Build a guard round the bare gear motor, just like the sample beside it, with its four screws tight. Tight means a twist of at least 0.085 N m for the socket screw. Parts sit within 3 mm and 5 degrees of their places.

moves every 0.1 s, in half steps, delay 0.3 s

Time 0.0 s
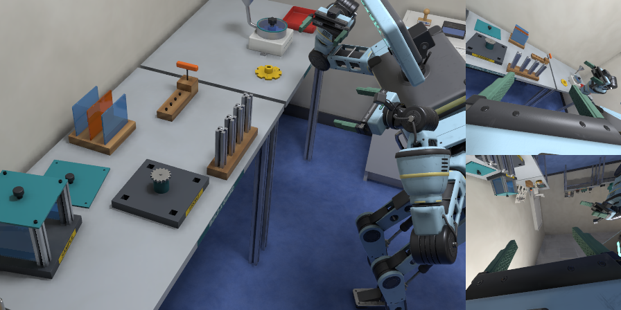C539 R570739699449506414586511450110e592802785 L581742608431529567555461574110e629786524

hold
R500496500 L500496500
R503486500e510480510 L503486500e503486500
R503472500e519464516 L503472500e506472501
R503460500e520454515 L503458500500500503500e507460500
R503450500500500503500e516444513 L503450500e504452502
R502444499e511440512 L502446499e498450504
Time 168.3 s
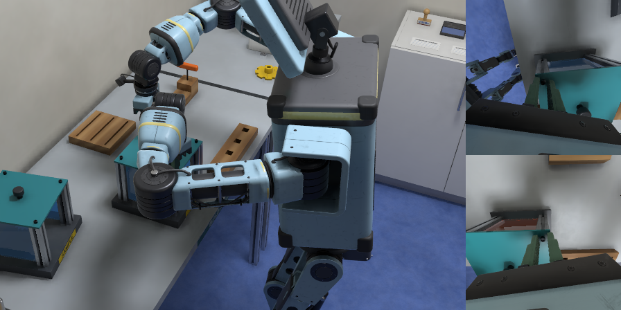C539 R442790642500600501498499600018e498715690 L464788590499600500413499549017e463739512

R500502500500388500500 L500500500499388498500
R500500500500388500500e500508503 L500500500500388500500
R500500500500388500500 L500500500500388500500
R499500498500388500500 L500500500502388499500
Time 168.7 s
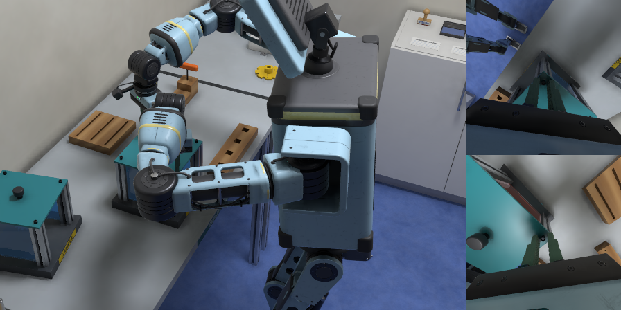C539 R442790642501600500425500566018e498718691 L464789590499600500405499469017e463739512

R500502500500388500500e500510503 L500502500502388499500
R500500500500388500500 L500500500500388500500
R500498500500388500500 L500498500500388500500e500498500
R500502500500388500500 L500500500500388500500
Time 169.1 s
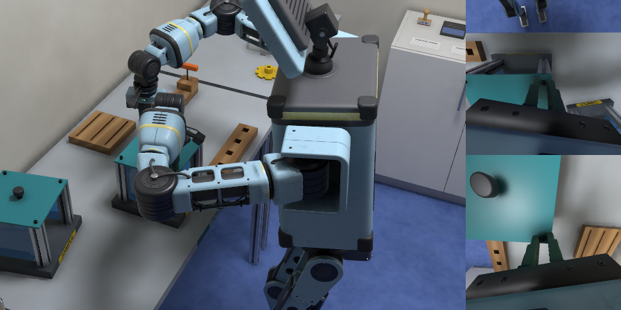C539 R442790642501600500401501489018e498720692 L464789590500600500459500409017e463741512

R500500500500390500500e501506502 L500500500500390500500
R500502500500388500500 L500502500502388499500
R500498500500388500500e501504502 L500500500502392499500
R500502500500388500500 L502502499499410498500
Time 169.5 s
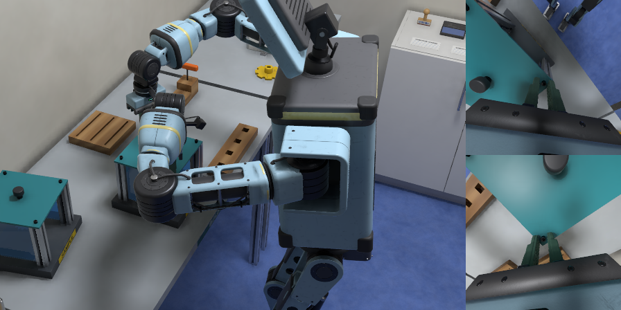C539 R442790642500600500442501419018e498722692 L464789590499600500540500408017e463742513

R500500500500392500500e500504503 L500500500500436500500
R501502502500410500500 L500500500500466500500
R500500500500436500500 L500500500500488500500
R500498500500466500500
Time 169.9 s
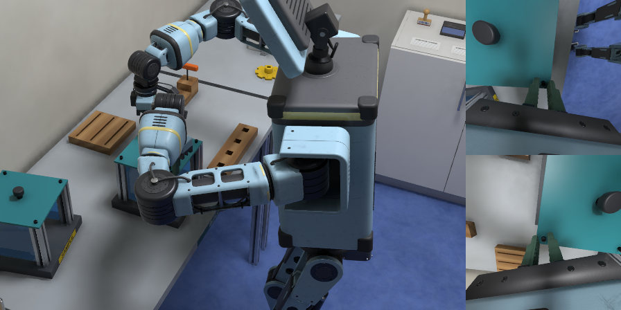C539 R442790642500600500520500402018e498723693 L464789590500600500590500457017e463743513

hold
hold
R500500500500524500482 L500500500500524500483
R500500500500550500500e500494497 L500500500500550500500e499490498
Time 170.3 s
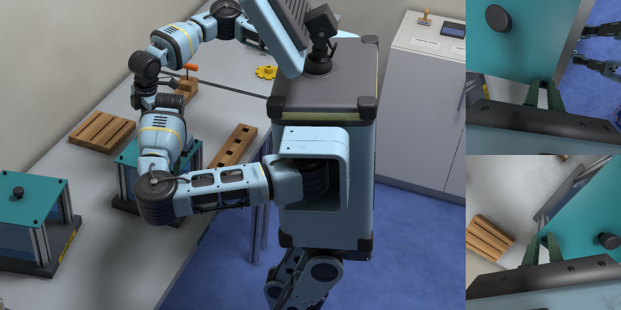C539 R442790642500600500557500418018e498724693 L464789590499600500594501466017e463744513

R500500500500578500500 L500500500500578500500
R500500500500600500500e499490496 L500500500500600500500
R500500500500608500500 L500500500500610500500
R500500500500610500500 L500500500500612500500
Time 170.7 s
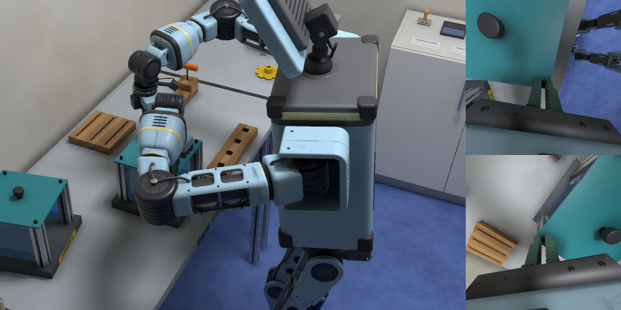C539 R442790642500600500535500406009e498723693 L464789590499600500583501444009e463742512

R500500500500612500500e499490498 L500500500500612500500
R498500501500612500500 L498500501501612502500
R498500501500612500500e500488497 L498500501501612502500e499488498
R498500501501612502500 L498500501501610502500
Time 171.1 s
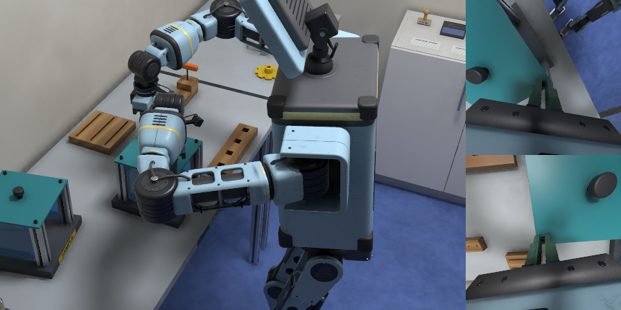C539 R442790642501600500457500410009e498722692 L464789590500600500517500401009e463741512

R500502500501612502500 L498500501500612500500
R500502500500612500500e499488496 L500500500498612501500
R500502500500612500500 L501500502500612503500
R500502500500612500500 L500500500500612500500
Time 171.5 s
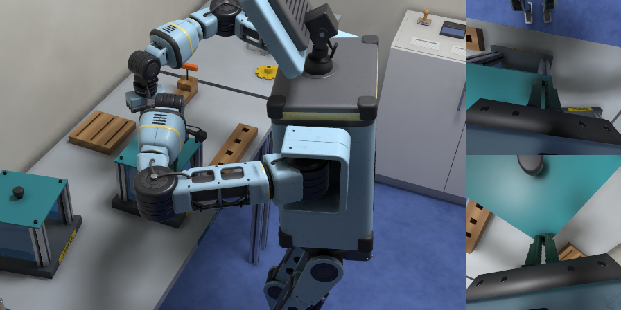C539 R442790642500600500404500472009e498720692 L464789590499600500438500421009e463740512

R500502500500610500500e500488497 L500500500500612500500
R498502501500612500500 L498500501500612500500e499490498
R500502500500612500500 L500500500501612502500
R501502502500612500500e502488496 L500500500501612502500
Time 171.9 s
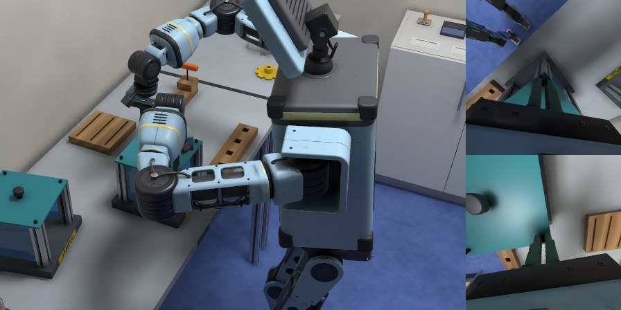C539 R442790642501600500420500560009e497717691 L464789590500600500400500503009e463740512

R501502502500612500500 L500500500500612500500
R500502503501612502500e501484494 L500500500498612501500
R500502500501612502500 L500500500501612502500
R500502500500612500500e500484493 L500500500501612502500
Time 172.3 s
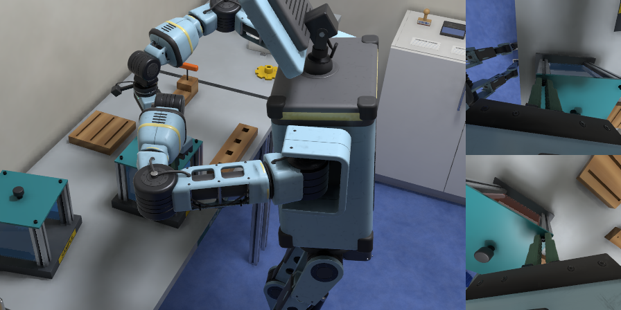C539 R442790642501600500481500598009e498715690 L464789590500600500428499569009e463738512

R500502500500610500500 L498500501500612500500
R500502500500612500500 L500500503500612500500e498492501
R501502502500612500500e500482490 L501500502501610502500
R501502502500612500500 L500500500501612502500
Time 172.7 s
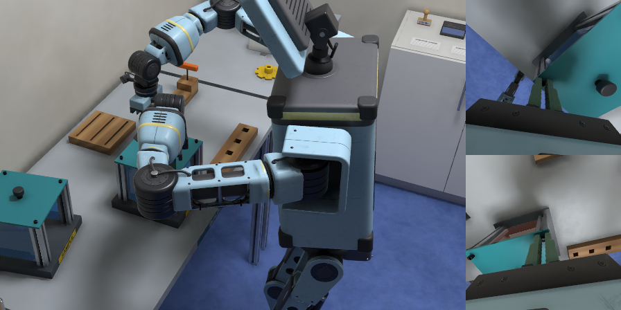C539 R442790642500600500560500580009e497711688 L464789590499600500502500600009e463738512

R500502500500610500500 L500500500500612500500
R500502500501608502500e500480486 L498500501500608500500
R500500500501588502500 L498500501500590500500
R498500501500560500514 L500500500500560500514
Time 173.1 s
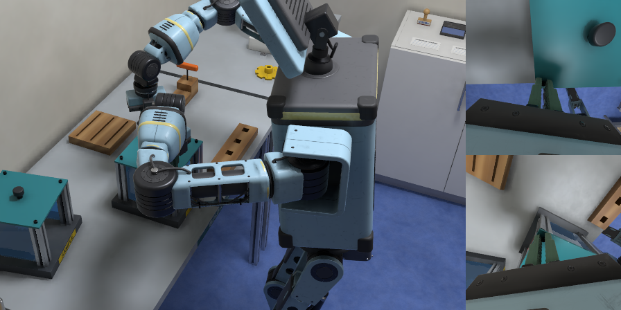C539 R442790642501600500599499510009e498708687 L464789590499600500575501566009e463737512

R498500501500512500508 L500500500500510500508
R500500500500464500500 L500500500501464502500
R502500499500424500500e500508507 L500500500500424500500e499498498
R500500500500400500500 L500500500502400499500
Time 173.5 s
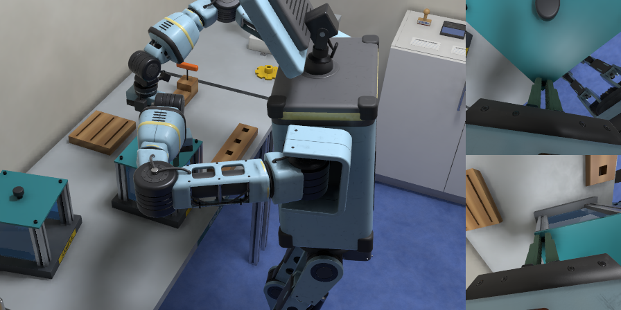C539 R442790642501600500590499456018e498706685 L464789590500600500599500516020e463737512

R498500501500390500500 L500500500500390500500
R500500500500388500500e500516510 L500500500500390500500
R500502500500388500500 L500500503500390500500
R499500498500388500500 L500500500500388500500e500498500
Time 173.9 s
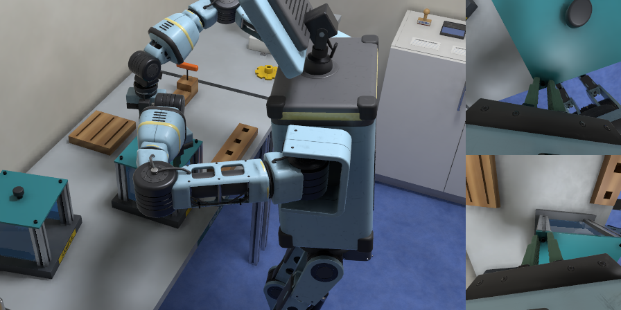C539 R442790642500600500599500514017e498709687 L464789590499600500573500569017e463737512

R500500500502388499500 L500502500500386500500
R500500500500388500500e501512504 L500500500502388499500
R500502500499390498500 L500500500500390497500
R500500500500388500500 L500500500499388498500
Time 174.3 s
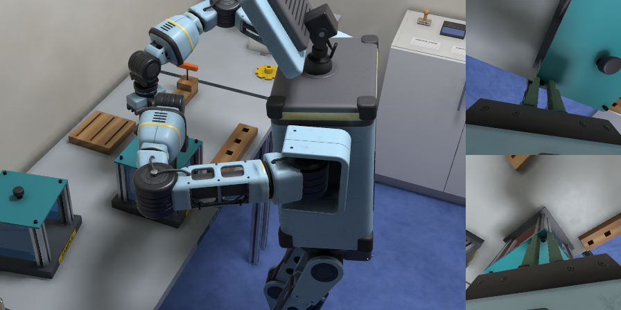C539 R442790642500600501547499588017e497713689 L464789590499600500488500599017e463737512

R500502500500388500500e499514506 L502504499499388498500
R500500500500388500500 L500500500500388500500e499500498
R500500500502390499500 L500498500500388500500
R500502500502388499500e500512503 L500500500500388500500
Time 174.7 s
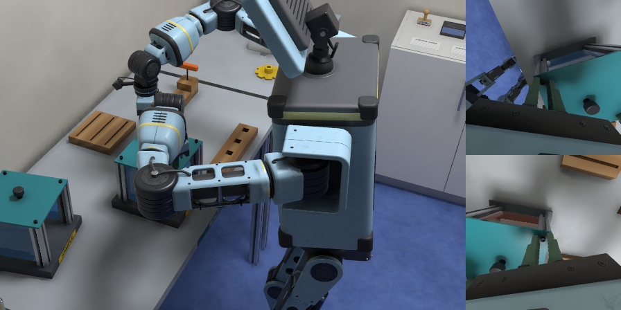C539 R442790642500600500476500597017e498716691 L464789590500600500425500566017e463739512

R500500500500388500500 L500502500500388500500
R500500500500388500500e501508504 L500500500500388500500
R500500500500388500500 L500500500502388499500
R500500500500388500500 L500500500502388499500e500500497
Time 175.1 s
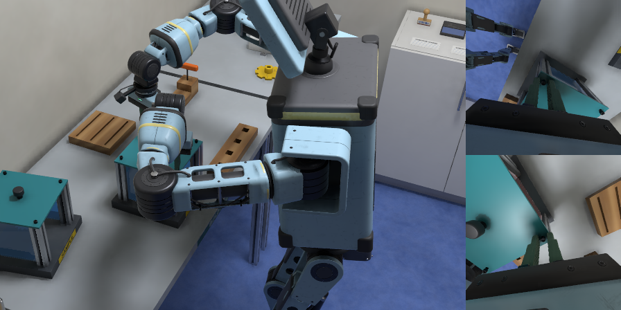C539 R442790642501600500412500548017e498718691 L464789590499600500401499489017e463739512

R500500500500390500500 L500500500500390500500
R500500500500390500500e500506500 L500500500500390500500
R500502500500388500500 L500502500500388497500
R500500500500388500500 L499500498502388499500
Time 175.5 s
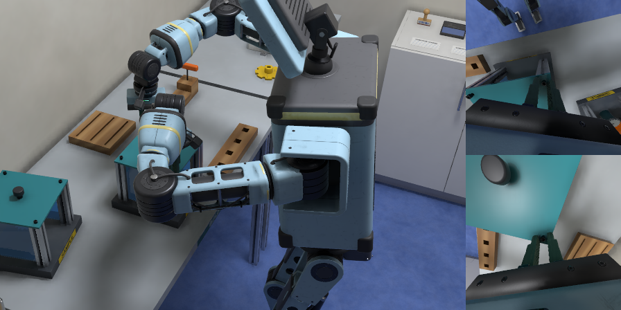C539 R442790642500600500406500467017e498721692 L464789590499600500442500419017e463740512

R500502500502390499500e498506501 L500500500500390500500
R500500500500388500500 L500500500500388500500e498502501
R500500500500386500500 L500500500499386498500
R500500500500392500500 L500500500500392500500
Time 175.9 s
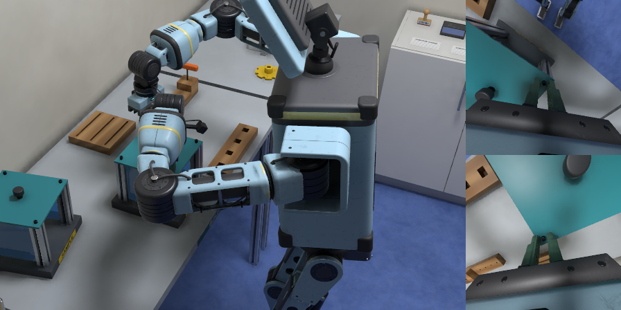C539 R442790642500600500460500408017e498722693 L464789590499600500520501402017e463742512

R500500500500412500500e500504500 L503502500500412500500
R500500500499436498500 L502500499500436500500
R500500500500466500500 L500498500500466500500
R502502499500488500500
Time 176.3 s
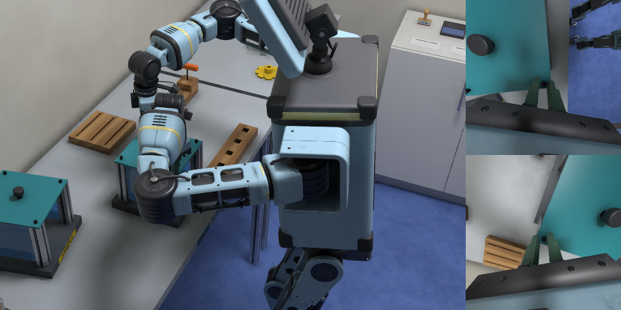C539 R442790642500600500539500408017e498724693 L464789590499600500585501447017e463743513

hold
hold
R500500500500524500483 L500500500500522500483
R500500500500550500500 L500500500500550500500
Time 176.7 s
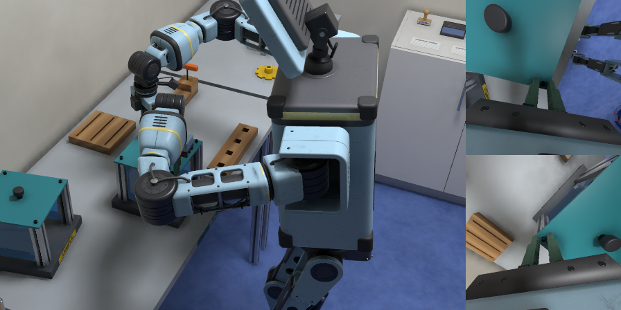C539 R442790642500600500558500419017e498724693 L464789590499600500594501466017e463743513

R500500500500578500500e499492498 L500500500500578500500e499490498
R500500500500600500500 L500500500500600500500
R500500500500610500500e500490497 L500500500500610500500
R498500501500612500500 L500500500500612500500
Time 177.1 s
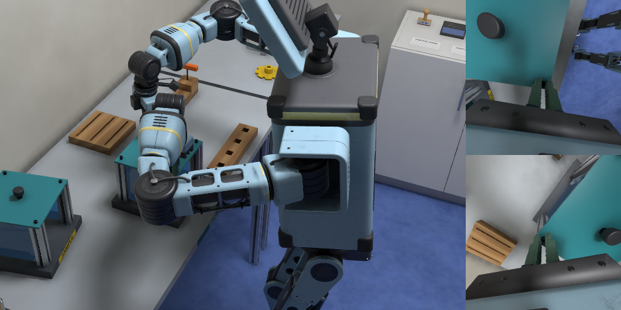C539 R442790642500600500536500407009e498724693 L464789590499600500583500444009e463743513

R498500501500614500500e500490497 L498500501500612500500
R500500500500612500500 L500500500500612500500
R500500500500612500500e499488498 L500500500500612500500
R500500500500612500500 L498500501500612500500e499490498
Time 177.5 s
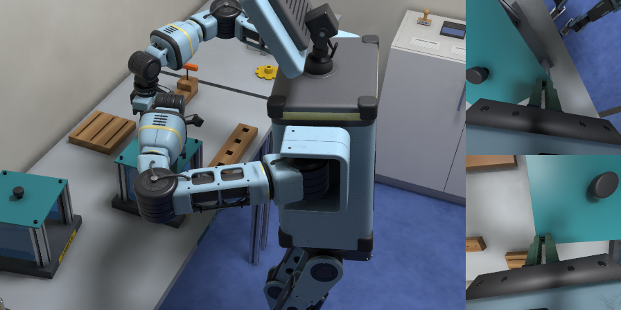C539 R442790642501600500457500410009e498722692 L464789590499600500517500401008e463741512

R500500500500612500500 L498500501500612500500
R498500501500612500500 L498502501501612502500
R500500500500612500500e499490496 L500502500501612502500
R501500502502612499500 L500502500500612500500
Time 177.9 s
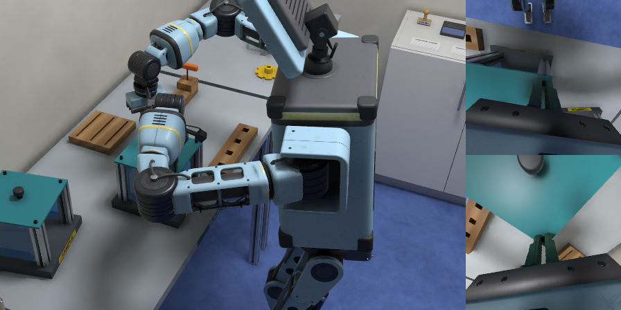C539 R442790642500600500404500471009e498720692 L464789590500600500439500421008e463740512

R498500501502612499500e499486496 L500502500498612501500
R498500501500614500500 L500502500498612501500
R501500502501612502500e499486496 L500502500500610500500e499492498
R501500502501612502500 L500502500500612500500
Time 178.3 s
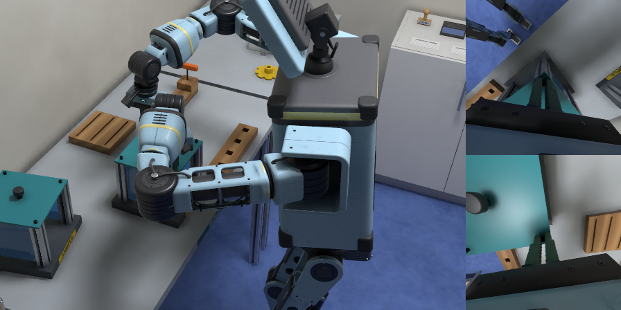C539 R442790642501600500414500551009e497718691 L464789590500600500400500492008e463739512

R500500500500612500500e500486493 L500502500501612502500
R498502501500612500500 L500502500501612502500
R498502501500610500500e500484493 L500502500500612500500
R501502502500612500500 L501502502500612500500
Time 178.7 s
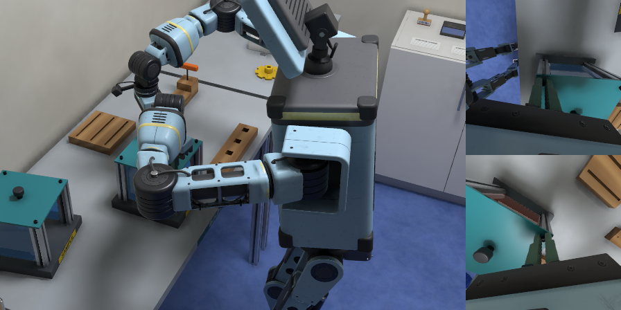C539 R442790642500600500491500600009e498715690 L464789590499600500435500576008e463738512

R501502502500612500500 L501502502500612500500
R500502500500612500500e500482490 L500502500500612500500e500492500
R498502501500612500500 L500502500501610502500
R501502502501612502500 L500502500501612502500
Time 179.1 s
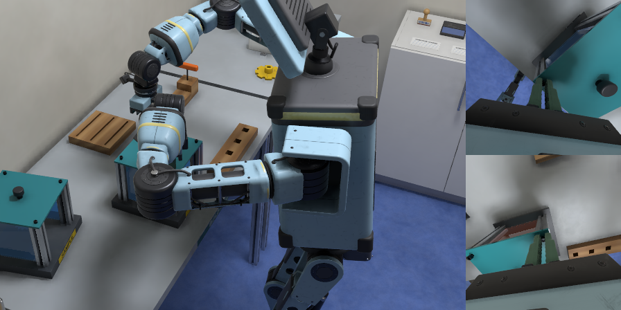C539 R442790642500600500560500580009e498712689 L464789590500600500502500600008e463738512

R501502502501612502500e499480488 L500502500500612500500
R498502501500606500500 L501502502500608500500
R498502501500588500500 L500502500500588500500
R498502501500560500515 L498502501500560500515
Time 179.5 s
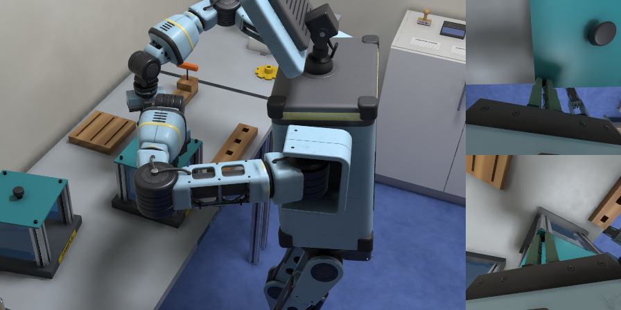C539 R442790642500600500600500510009e498708687 L464789590499600500575500566008e463737512

R498502501500512500508e499494496 L498502501500512500509
R500502500500464500500 L500502500500464500500e500494500
R502502499500424500500 L500498500500424500500
R502502499500400500500 L498496501500400500500
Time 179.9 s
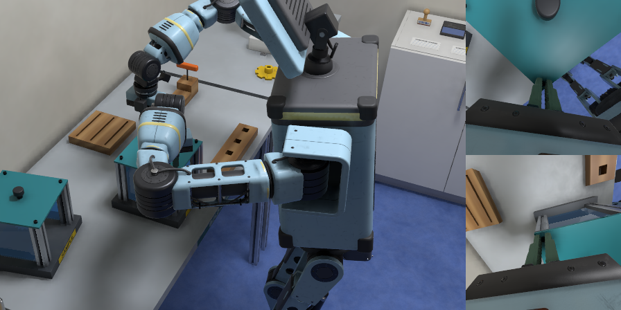C539 R442790642501600500590499456021e498706685 L464789590500600500599500516015e462737512

R500502500500390500500e500520510 L500500500500390500500
R498502501500388500500 L500500500500388500500
R500502500500388500500 L500500500500388500500
R500502500500386500500e499516508 L500502500500388500500
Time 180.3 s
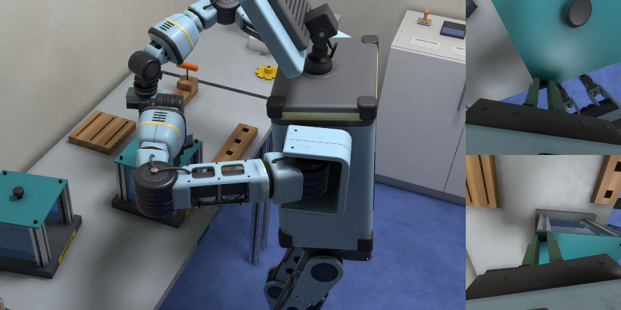C539 R442790642500600500599500513017e498709687 L464789590500600500573500569017e463737512

R500502503502388499500 L500500500500388500500e498500501
R498502501500388500500 L500500500500388500500
R500502500500388500500 L500500500502388499500
R502502499500388500500e501512504 L501500502502388499500e500502500
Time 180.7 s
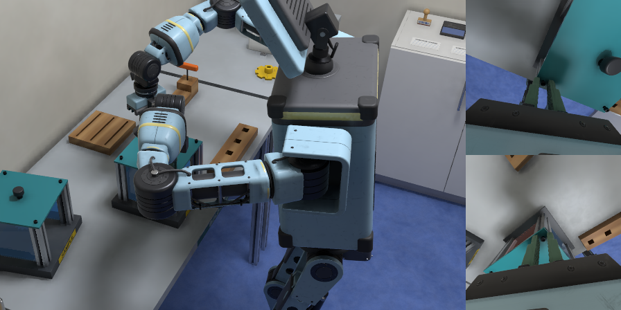C539 R442790642500600500556500583017e497713689 L464789590499600500498500600017e463738512

R500502500500390500500 L500500500499388498500
R500502500502388499500 L500500500499388498500
R500502500500388500500e500512503 L500502500499388498500
R500502500500388500500 L500500500500388500500
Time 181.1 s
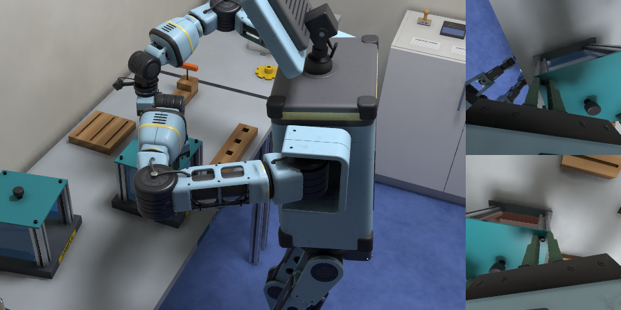C539 R442790642500600500477500597017e498716691 L464789590499600501425499566017e463738512

R501502502500388500500 L500500500500388500500
R500502500500388500500e500510503 L500502500502390499500e499502498
R500502500500388500500 L498500501500388500500
R499502498500388500500 L497500500500388500500
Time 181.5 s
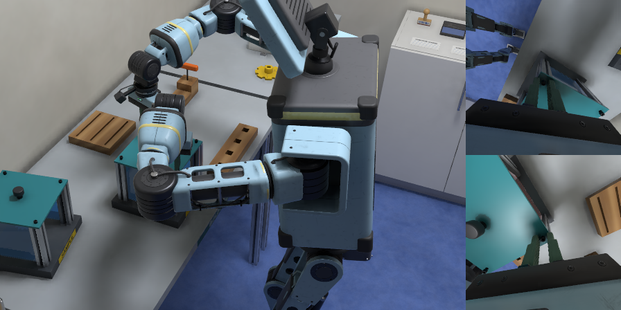C539 R442790642500600500413500549017e498719692 L464789590499600500401499488017e463740512

R500502500500388500500e498508501 L500500500500388500500
R500502500500388500500 L500502500500388500500
R499502498500388500500 L500500500502388499500e500502500
R500502500500388500500 L500500500502388499500
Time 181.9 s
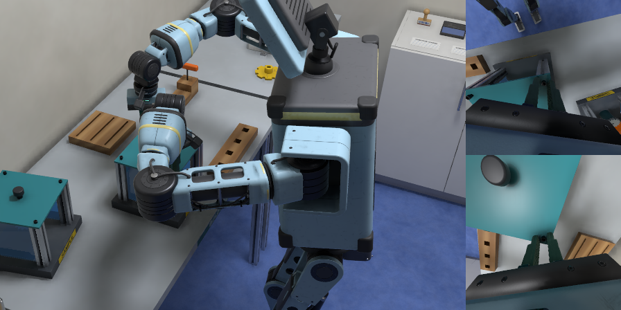C539 R442790642500600500405500468017e498721692 L464789590499600500442500419017e463741512

R500502500500388500500e500504500 L500500500500388500500
R500502500500388500500 L500500500500390500500
R500502500500388500500 L500498500500388500500
R500502500500392500500e500506503 L500502500502392499500
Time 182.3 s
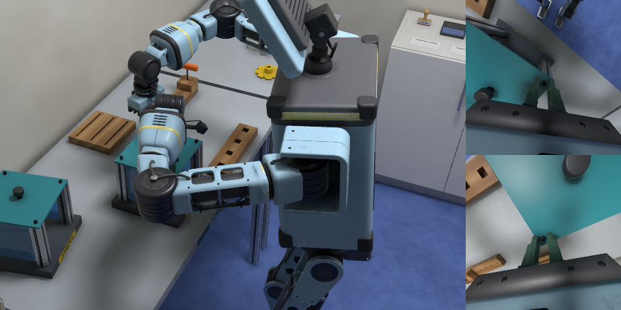C539 R442790642500600500460500408017e498723693 L464789590499600500521500402017e463742512

R501502502500410500500 L500502500502410499500e500502500
R500502500500436500500 L500500500500436500500
R500502500500466500500 L498498501500466500500
L500500500
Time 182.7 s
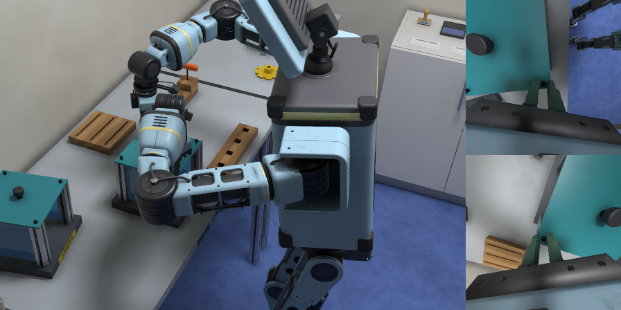C539 R442790642500600500538500408017e498724693 L464789590499600501585501447017e463744512

hold
R500502500500500500500
hold
hold
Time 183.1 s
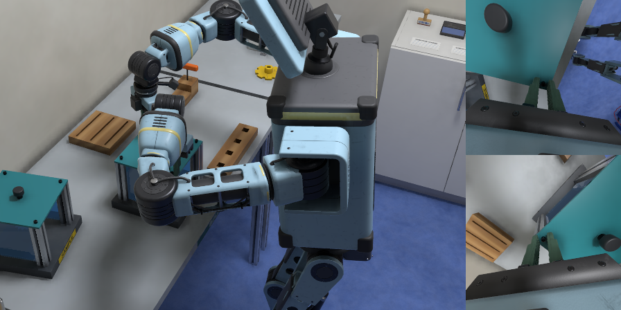C539 R442790642500600500557500418017e498724693 L464789590499600500594501467017e463743512

R500500500
R500500500500506500483 L500500500500504500483
R498500501500524500500 L500500500500522500500
R498500501500548500500 L500500500500548500500
R500500500500578500500e500492497 L500500500498576501500
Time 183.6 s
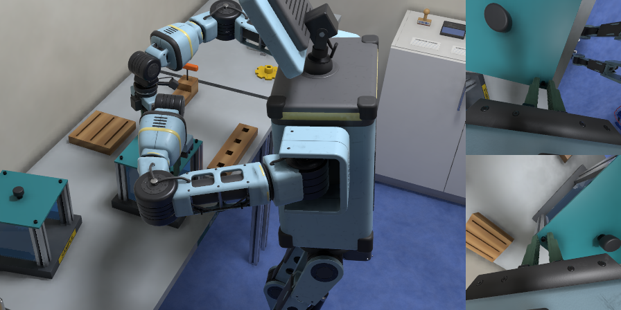C539 R442790642500600500557500418017e498724693 L464789590499600500594501466016e463743512

R500500500500600500500 L500500500498600501500
R500500500500608500500 L500500500500610500500
R500500500500612500500e499490498 L500502500500612500500
R500500500500612500500 L500502500500610500500
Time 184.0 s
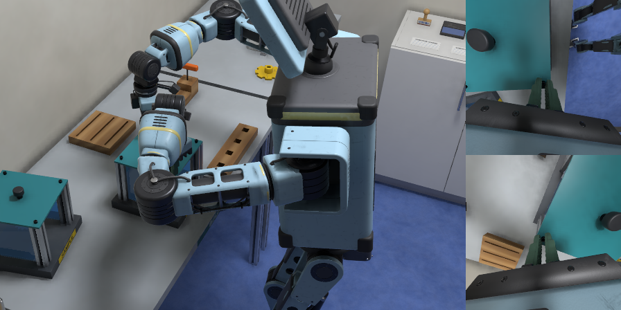C539 R442790642500600500507500400009e498723693 L464789590499600500564501423009e463742512

R500500500500612500500 L500502500500612500500e498490501
R498500501500612500500 L498502501500612500500
R498500501500612500500e499488496 L500502503500612500500
R500500500500612500500 L501502502500612500500
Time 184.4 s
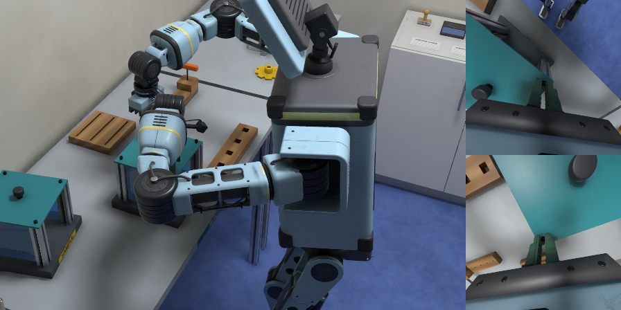C539 R442790642500600500424500435009e498722693 L464789590499600500476500403009e463741512

R500500500500612500500e499488496 L500502500501612502500
R500500500500612500500 L498502501501612502500
R500500500500612500500e499488496 L498502501500612500500
R500500500500612500500 L500502500498610501500
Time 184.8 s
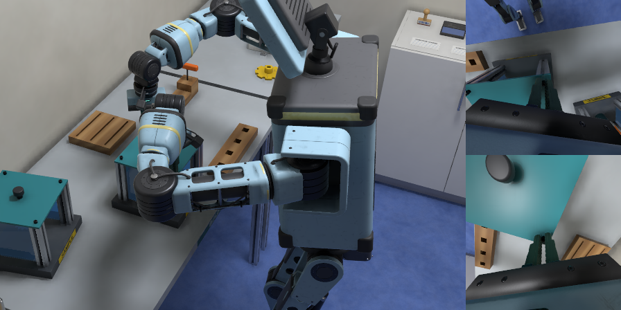C539 R442790642500600500400500502009e498720692 L464789590499600500418500443009e463740512

R498500501500612500500e499486496 L500502500500612500500e500490500
R498500501500612500500 L501502502500612500500
R500502500500612500500e501486494 L500502500501612502500
R501502502500612500500 L500502500501612502500
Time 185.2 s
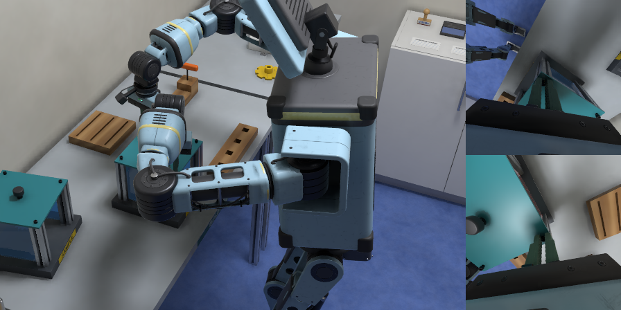C539 R442790642500600500435500576009e497717691 L464789590500600500403500523009e463739512

R500502503500612500500 L500502500500612500500
R498502501500612500500e500486493 L501502502498612501500
R498502501500612500500 L500502503500612503500
R501502502500612500500 L498502501500610500500
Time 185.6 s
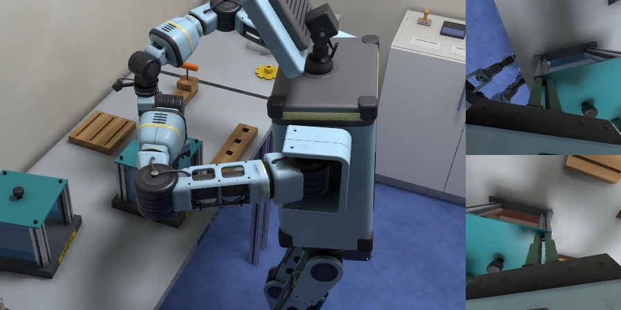C539 R442790642500600500522500597009e498715690 L464789590500600500461500592009e463738512

R501502502500612500500e499482491 L500502500500612500500e499494498
R498502501500612500500 L500502500500612500500
R498502501502612499500 L500502500500610500500
R500502503500612500500e499480488 L500502500500610500500
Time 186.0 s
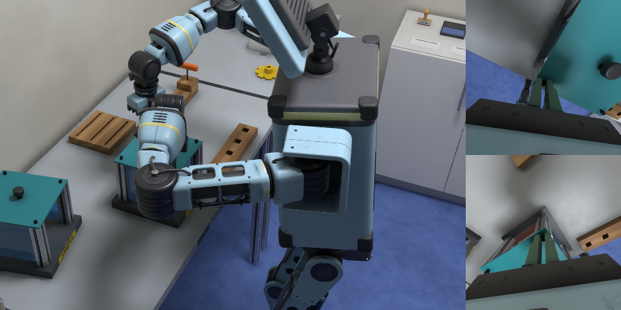C539 R442790642500600500587500549009e498711688 L464789590499600500542500591009e463737512

R500502503500608500500 L500502500500608500500
R500502503503588500500 L500502500500590500500
R500502503503560500515 L500502500500560500514
R500502503500512500509 L500502500500514500508e500494500
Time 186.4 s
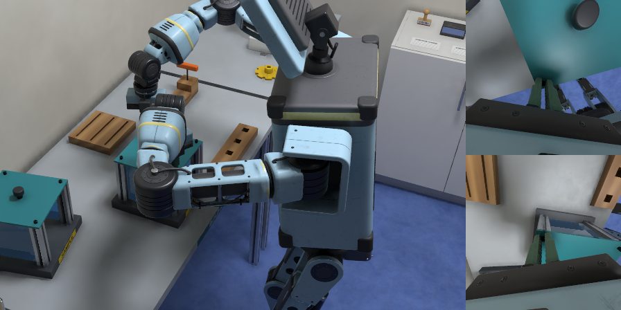C539 R442790642500600500598499480009e498707686 L464789590499600500591501541009e463737512

R500502500500464500500 L500502500500468500500
R502502499500424500500e499510506 L498498501500430500500
R502502499500400500500 L500500500500408500500
R500502500500388500500 L500500500500400500500
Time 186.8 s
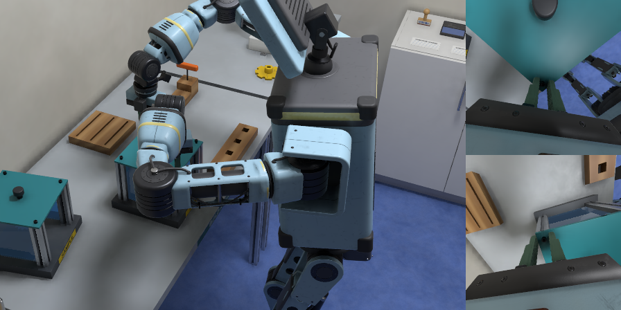C539 R442790642500600500594500467017e498707686 L464790590499600500596501527017e463736512

R498502501500386500500e499518508 L500500500500398500500
R498502501502388499500 L498500501500396500500
R500502500500388500500 L498500501500396500500e500498500
R502502499500388500500 L500500500502398499500
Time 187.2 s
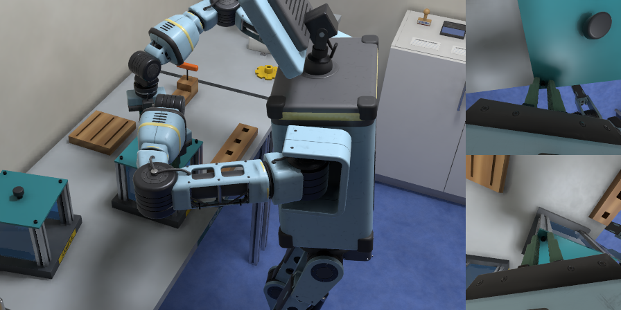C539 R442790642500600500585500553018e498711688 L464790590499600500547500588017e463738512

R500502500500388500500e501512504 L501500502502398499500
R500502500502388499500 L500500500500398500500
R500502500502386499500 L500500500499398498500
R500502500499386498500e499514506 L500502500499398498500
